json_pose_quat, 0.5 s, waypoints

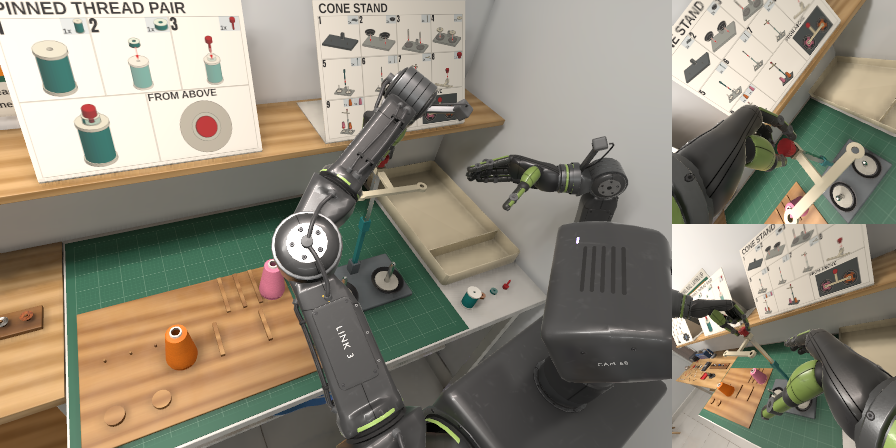R 358 -284 1183, 16 89 -42, 98 -18 0, 96, tips 15 -12 123, 21 106 124, 4 106 125, -13 107 122, -28 104 102. L 519 -116 1204, 1 0 -100, -85 53 -1, 4, tips -1 -33 124, 31 -59 125, 6 -44 69, -10 -42 62, -22 -41 56. Base. Camera 43 415 1681, 53 -48 -70, -56 -81 14
{"right": {"position": [0.358, -0.284, 1.183], "rotation": [0.346, -0.646, -0.541, -0.414], "gripper": 0.096, "thumb": [0.015, -0.012, 0.123], "index": [0.021, 0.106, 0.124], "middle": [0.004, 0.106, 0.125], "ring": [-0.013, 0.107, 0.122], "little": [-0.028, 0.104, 0.102]}, "left": {"position": [0.519, -0.116, 1.204], "rotation": [0.004, -0.483, 0.875, -0.004], "gripper": 0.004, "thumb": [-0.001, -0.033, 0.124], "index": [0.031, -0.059, 0.125], "middle": [0.006, -0.044, 0.069], "ring": [-0.010, -0.042, 0.062], "little": [-0.022, -0.041, 0.056]}, "base": [0.000, 0.000, 0.000]}

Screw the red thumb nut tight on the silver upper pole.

{"left": {"position": [0.519, -0.117, 1.202], "rotation": [0.004, -0.483, 0.876, -0.003], "gripper": 0.020, "thumb": [0.014, -0.022, 0.124], "index": [0.016, -0.070, 0.125], "little": [-0.021, -0.041, 0.056]}}
